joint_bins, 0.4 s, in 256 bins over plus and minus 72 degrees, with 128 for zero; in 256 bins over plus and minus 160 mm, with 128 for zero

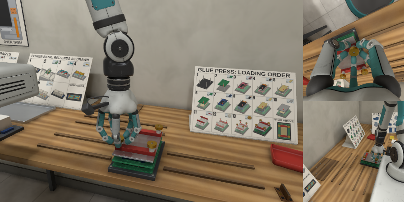R joints 62 23 138 0 19 -75, 218 -301 94, 0 0 -100, 98 22 0, 34, tips 0 -25 147, 24 -8 147, 14 20 147, -14 20 146, -24 -8 146. Torso joints 737. Base. Camera -199 -474 361, 93 19 -32, 21 -98 4

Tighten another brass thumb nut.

128 128 128 129 128 48 55 128 128 128 128 128 128 128 128 128 128 128 128 128 128 128 128 128 128 128
